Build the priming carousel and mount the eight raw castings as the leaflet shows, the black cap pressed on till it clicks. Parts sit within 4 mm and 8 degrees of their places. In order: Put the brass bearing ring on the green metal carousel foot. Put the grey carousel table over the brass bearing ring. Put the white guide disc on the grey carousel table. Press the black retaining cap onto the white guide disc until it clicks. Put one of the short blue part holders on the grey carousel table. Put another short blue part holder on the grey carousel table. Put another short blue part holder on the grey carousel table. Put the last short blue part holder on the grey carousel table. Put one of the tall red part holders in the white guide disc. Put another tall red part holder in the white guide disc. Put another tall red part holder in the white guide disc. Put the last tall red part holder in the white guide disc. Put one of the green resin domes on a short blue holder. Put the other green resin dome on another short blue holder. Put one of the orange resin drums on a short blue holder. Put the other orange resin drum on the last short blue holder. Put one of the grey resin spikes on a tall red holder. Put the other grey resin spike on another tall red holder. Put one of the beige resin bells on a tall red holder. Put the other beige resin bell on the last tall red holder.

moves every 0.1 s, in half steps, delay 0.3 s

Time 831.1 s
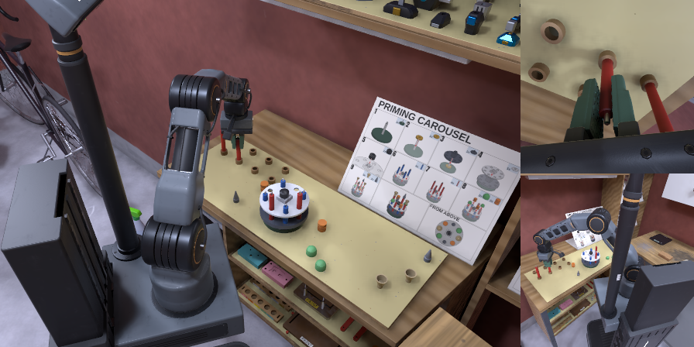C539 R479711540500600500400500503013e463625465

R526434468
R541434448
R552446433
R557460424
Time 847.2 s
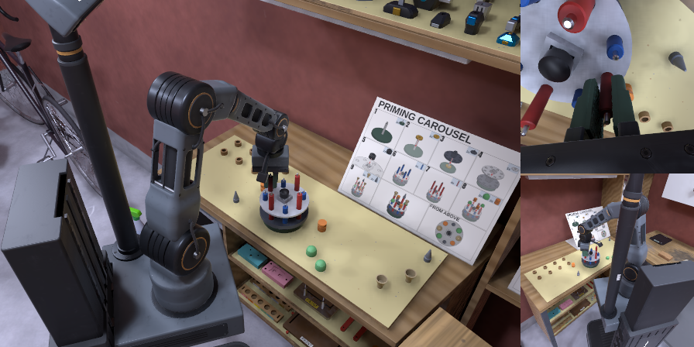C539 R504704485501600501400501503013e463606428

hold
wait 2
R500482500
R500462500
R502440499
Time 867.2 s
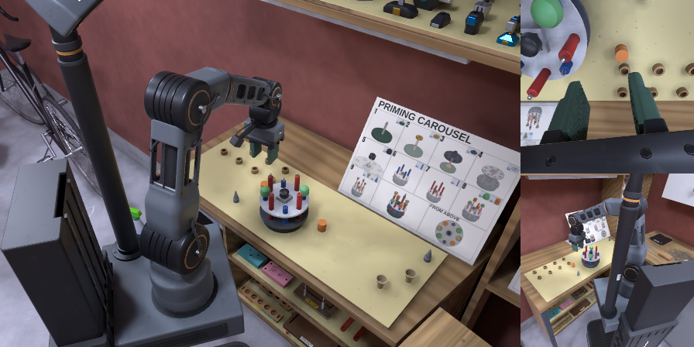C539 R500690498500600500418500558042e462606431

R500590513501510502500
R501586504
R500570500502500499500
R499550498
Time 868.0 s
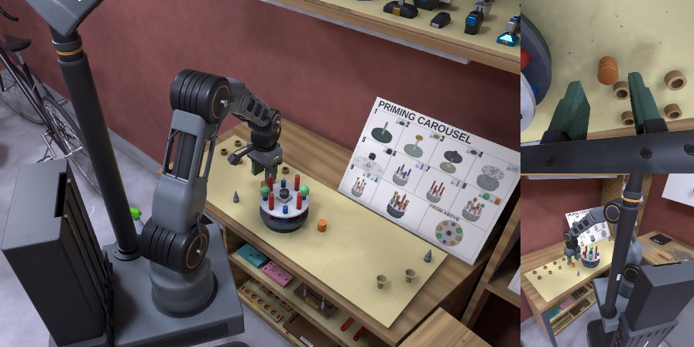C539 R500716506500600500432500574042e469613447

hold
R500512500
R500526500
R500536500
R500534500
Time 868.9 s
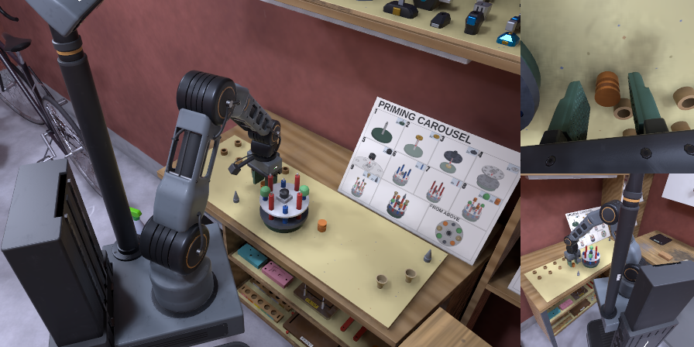C539 R500724506500600500432500573042e471616451

hold
R500498500500500500468
hold
hold
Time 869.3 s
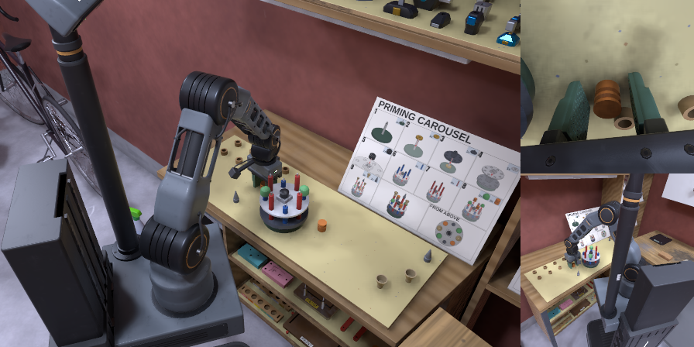C539 R500727506500600500432500573042e472617452

hold
hold
hold
hold
hold
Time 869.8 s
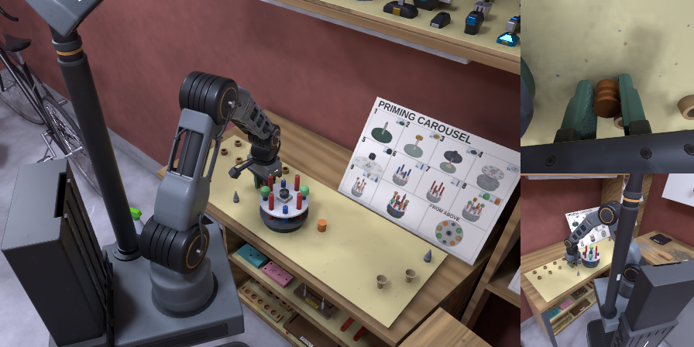C539 R500727506500600500432500573023e472617452

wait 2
R500486500
R500470500
R502452499
R503436498500502500500
R508422491500510500500
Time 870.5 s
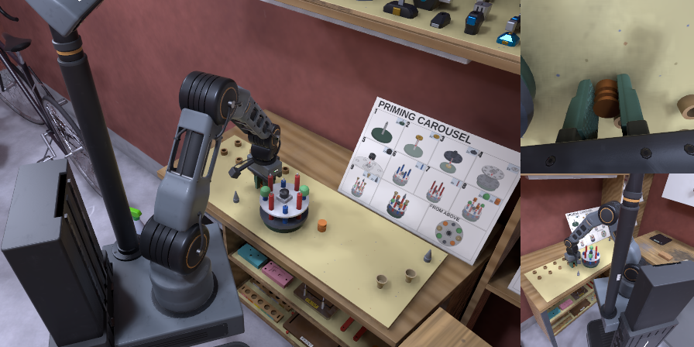C539 R500726506500600500432500573023e472617452

R512416483500518500500
R517424477498524501500
R521434474498528501500
R524444472500530500500
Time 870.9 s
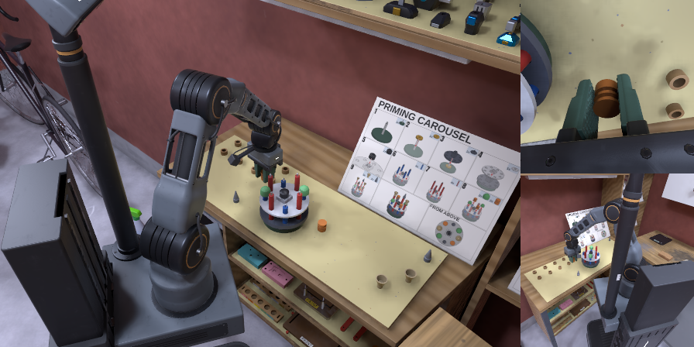C539 R500713505500600501434499575023e469612445

R524448469499532498500
R525452466499532498500
R526452468500532500500
R526458468500532500500
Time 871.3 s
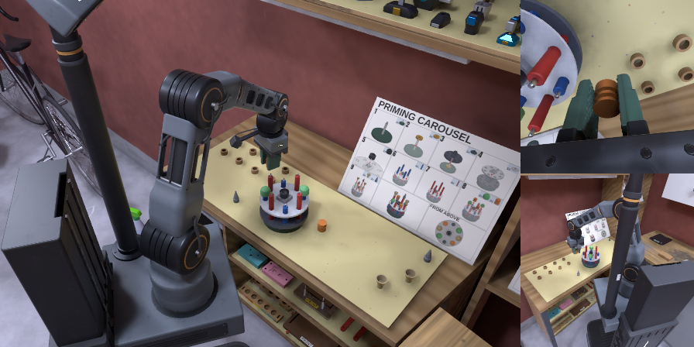C539 R505698500500600501450499587023e466608436

R524470469498532501500
R519506475498526501500
R513540485500518500500
R507550492499510498500
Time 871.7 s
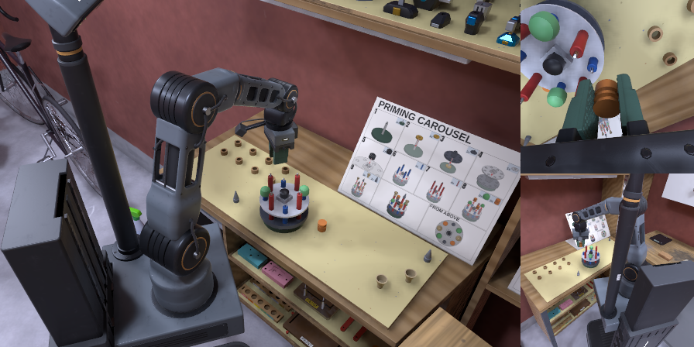C539 R510688493500600501472499596023e464606429

R503540498
R499524498
hold
R500500500
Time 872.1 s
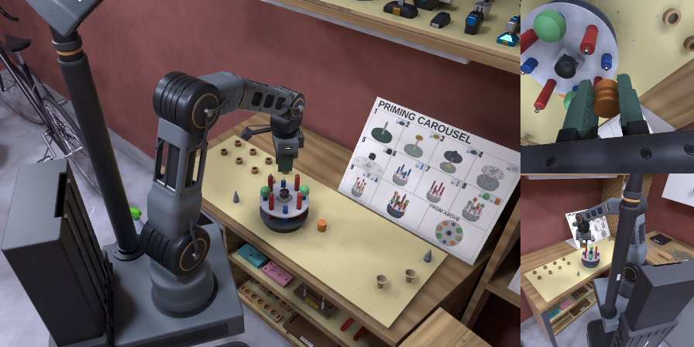C539 R513693489500600500487500599023e465606430

hold
hold
R500500500
hold
R500504500
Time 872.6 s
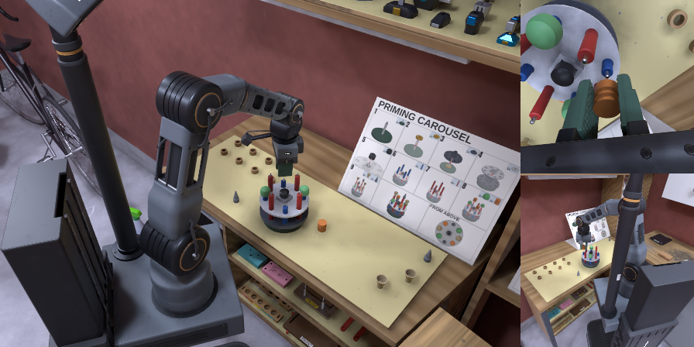C539 R513696489500600500487500599023e466607431

R500508500
R500512500503500500500
R500512500
R499510498
R500510500
R500512500
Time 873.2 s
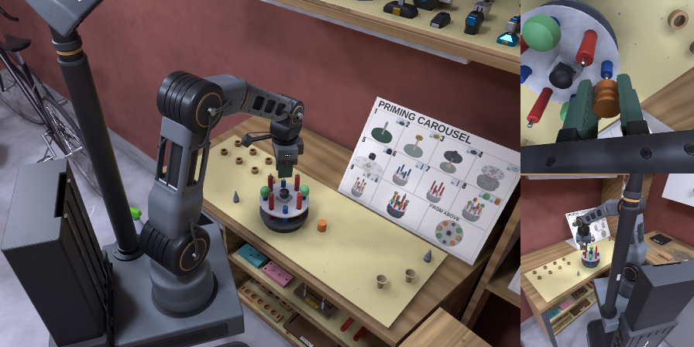C539 R513698489500600501487499599023e467607431

R500512500
R500510500
R500510500
R500512500
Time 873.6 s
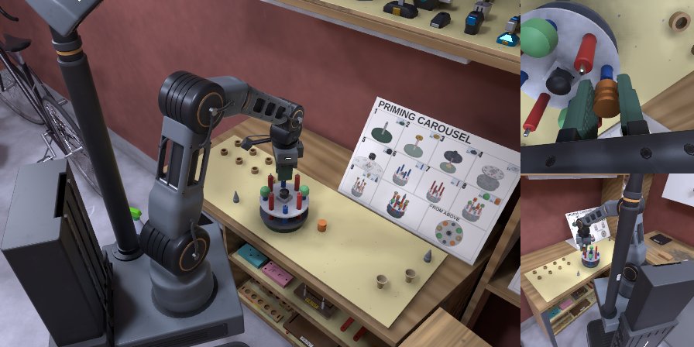C539 R513700489500600501487499599023e467607432

R500510500
R500506500
hold
hold
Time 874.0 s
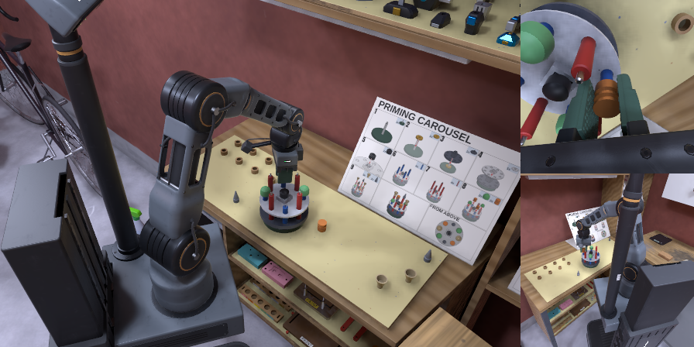C539 R513703489500600501487499599023e468608433

R502502499500500500510
hold
hold
hold
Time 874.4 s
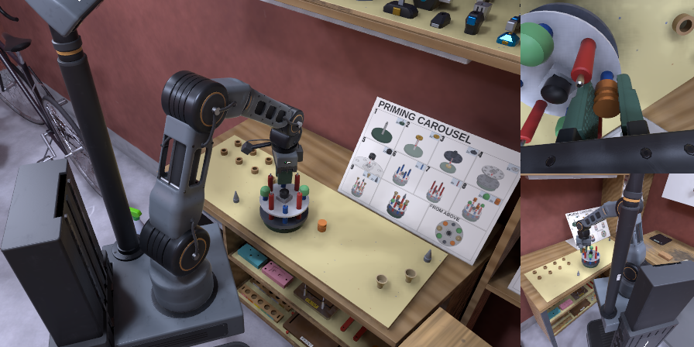C539 R513703489500600501487499599023e468608433

hold
hold
hold
hold
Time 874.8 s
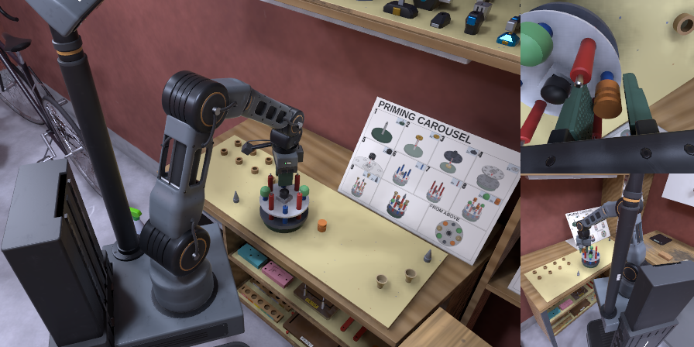C539 R513704489500600501487499599033e468608433

R500484500
R500466500
R502448496500502500500
R507436492500504503509
R518440481498512511500
R531456469499518518500
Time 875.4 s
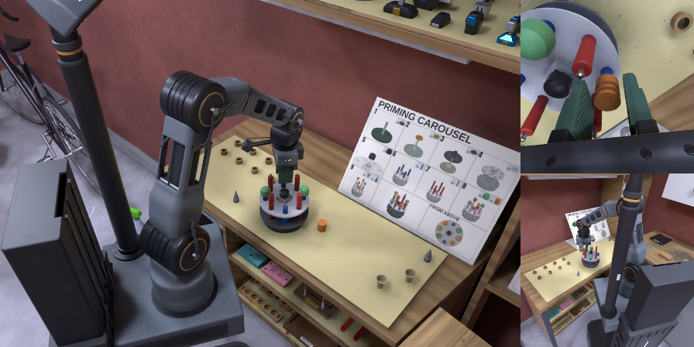C539 R513700489500600501487499599033e467607432

R538482461500524523500
R541500458498526524500
R541512458500526523500
R541514458503524523500
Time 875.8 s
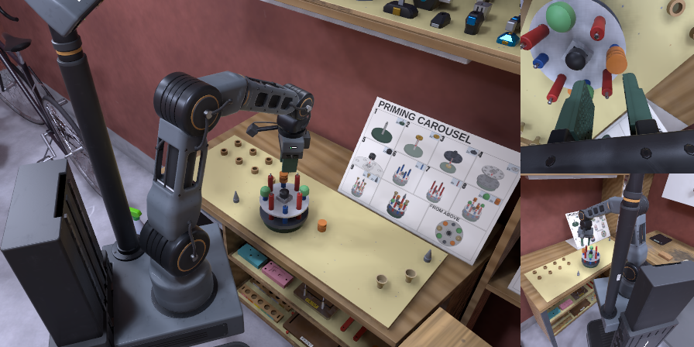C539 R517689485493600501495499600033e466606428

R540516457503524523500
R541518458503526523500
R539528462504524522500
R536542465505522519500
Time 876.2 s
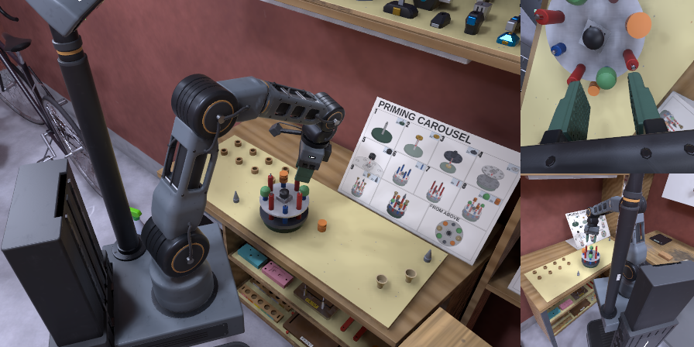C539 R526690476476597504514499599042e474608429

R528564474505518514500
R518582484503512508500
R508580491501506504500
R504568495
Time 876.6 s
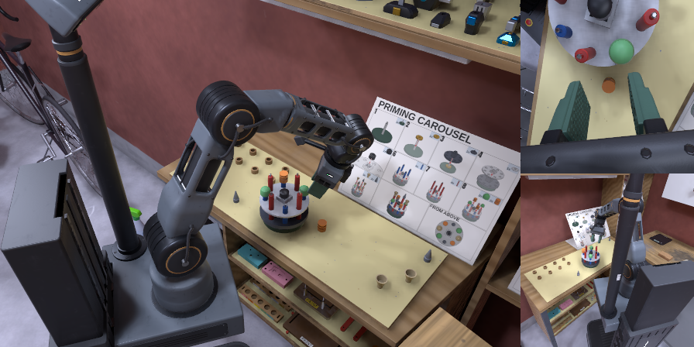C539 R534696468462592512531500595042e485612429

R500550497
R500532500
R500516500
hold
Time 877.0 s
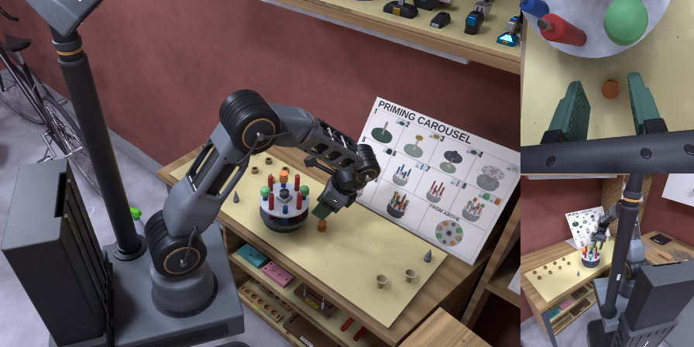C539 R537712466459590516536500593042e494618431

hold
hold
R502512499
R503526498
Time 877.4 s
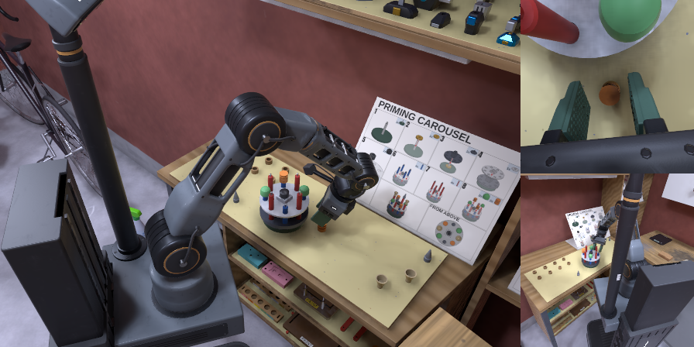C539 R537717466459590516536500593042e496620431

R502536499
R502534499
R500528500
R500518500
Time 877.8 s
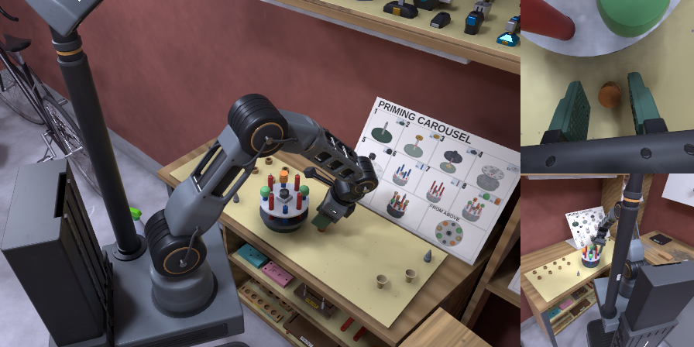C539 R537720465459590516536500593042e497621432

R500510500
hold
hold
R500498500500500500468
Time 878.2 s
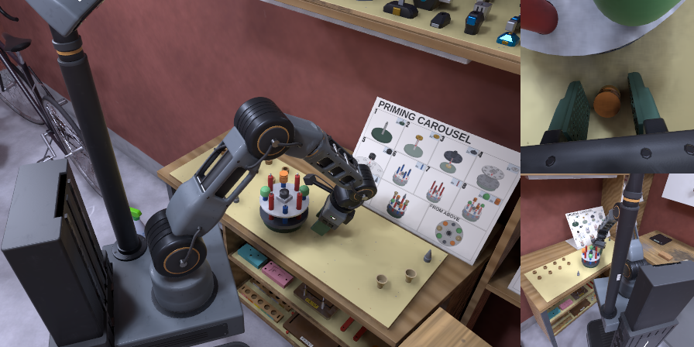C539 R537725465459590516536500593042e500623433

hold
hold
hold
hold
hold
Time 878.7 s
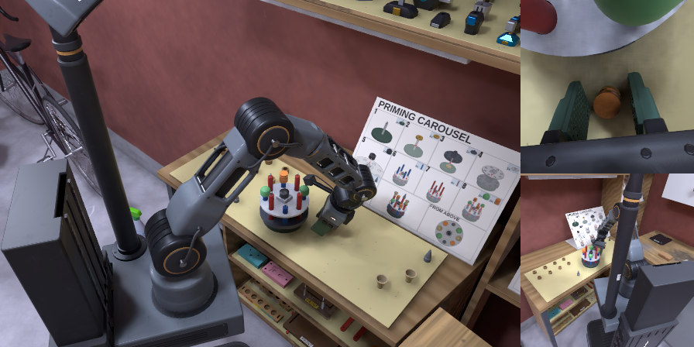C539 R537725465459590516536500593039e500623433

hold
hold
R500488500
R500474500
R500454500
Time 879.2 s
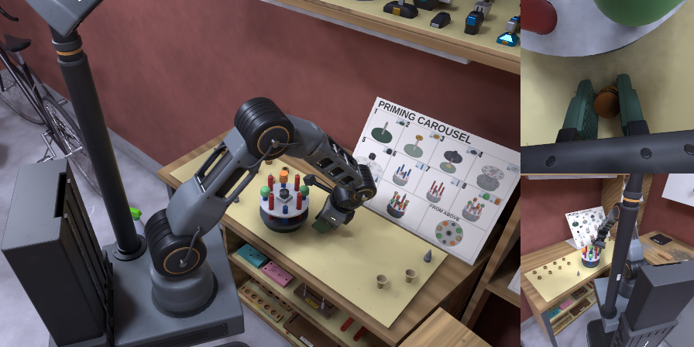C539 R537725465459590516536500593023e500623433

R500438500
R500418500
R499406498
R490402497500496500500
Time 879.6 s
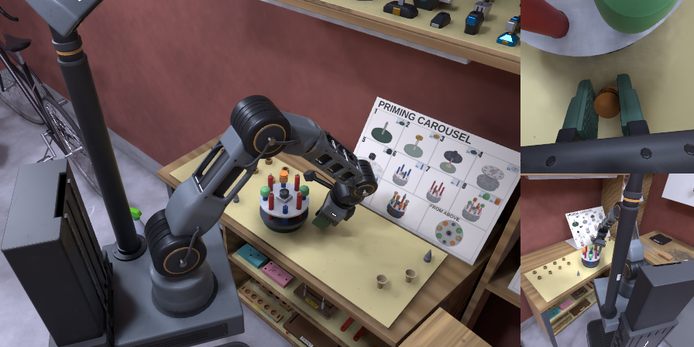C539 R537720465459590516536500593023e497621432

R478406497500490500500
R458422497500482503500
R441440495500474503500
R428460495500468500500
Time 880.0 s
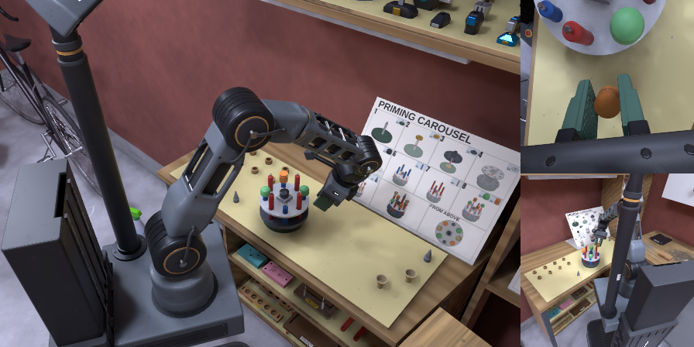C539 R537701465460590516536500593023e489614428

R424478493500468500500
R435506494501472502500
R454530495500478503500
R473540498498488501500
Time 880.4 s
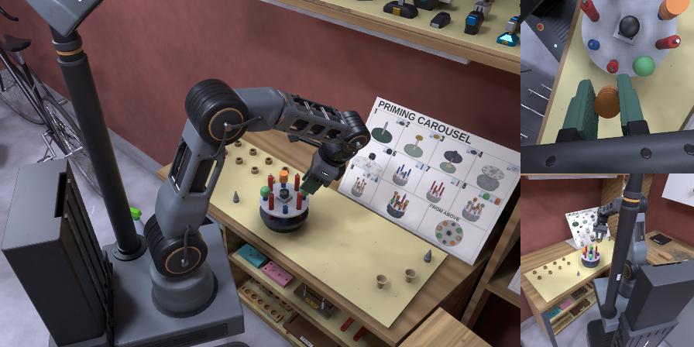C539 R525688464458590508519500598023e477609425

R487536500500496500500
R497522500
R502510499
hold
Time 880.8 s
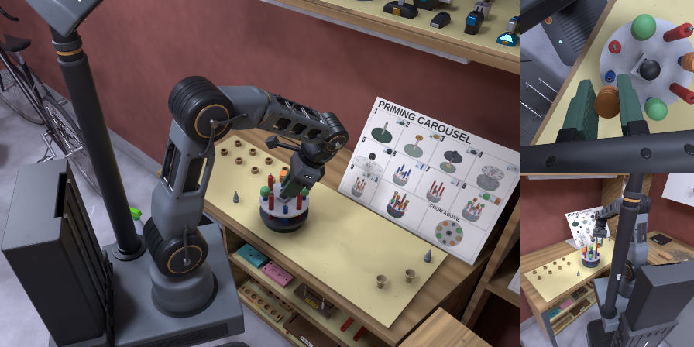C539 R514692463456590501503500600023e472607425

hold
hold
R498502501
R496504501
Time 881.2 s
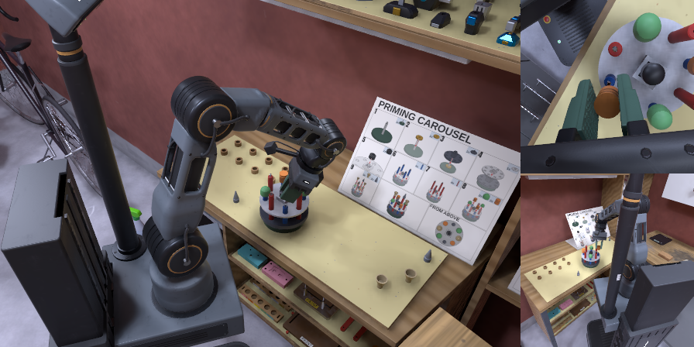C539 R514695463456590502503500600023e473607425

R493506500
R492506499
R492508499
R493508500
R496508501
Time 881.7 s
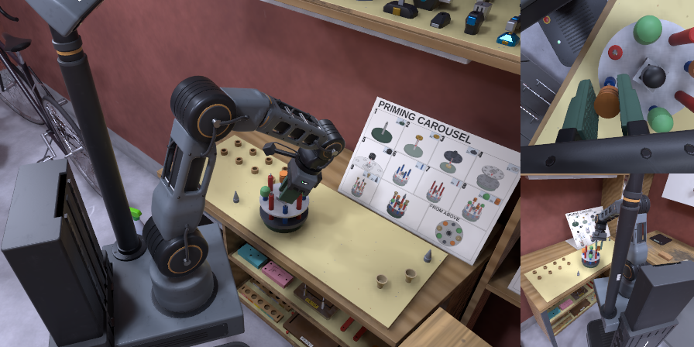C539 R513696463456590502503500600023e473607425

R497510500
R499512498
R500510500
R500510500
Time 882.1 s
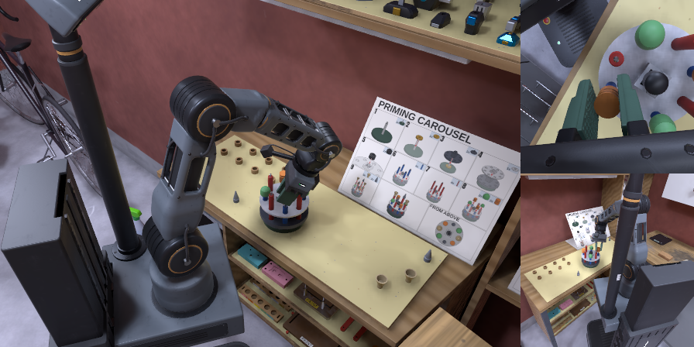C539 R512698463456590502503500600023e472607425

R500510500
R500510500
R500510500
R500508500
